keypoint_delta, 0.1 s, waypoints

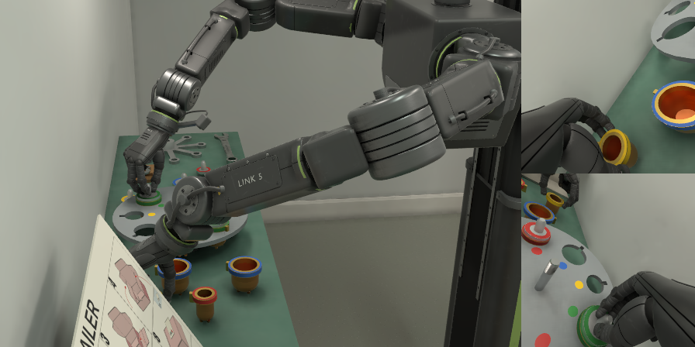R -213 554 1217, 0 100 0, -68 0 -73, 4, tips 13 29 104, 20 45 105, 5 47 105, -9 36 47, -18 35 43. L -168 588 901, 0 100 0, 98 0 -21, 41, tips 13 -12 105, 20 -66 105, 5 -66 105, -9 -34 55, -18 -32 50. Base. Camera 1419, 0 39 92, 100 -1 0

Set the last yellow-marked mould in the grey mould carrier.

R500498501503501502497500495t500500500i500502500m500501500r501499500l500500500 L499500500485499503517500496t500498500i500504500m500504500r500500500l500500500 B500500500
